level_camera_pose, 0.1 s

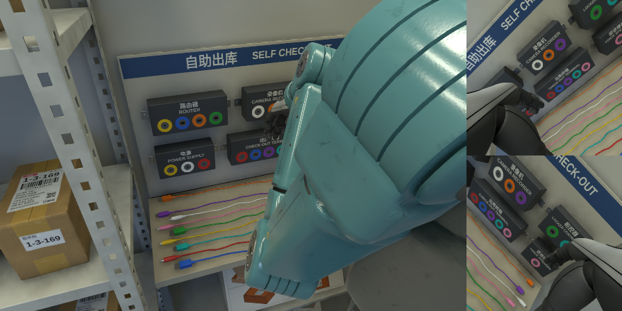R 384 329 679, 0 100 0, -38 0 93, 96, tips 15 -12 123, 21 106 124, 4 106 125. L 107 329 540, 0 100 0, 38 0 -93, 96, tips 15 12 123, 21 -106 124, 4 -106 125. Base. Camera 625, -1 54 84, 100 2 0
R596582420500600500462500593096t500500500i500500500m500500500 L527582385500600500538500407096t500500500i500500500m500500500 B500500500

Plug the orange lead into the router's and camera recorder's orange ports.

R596588420 L527588385500600500538500407096
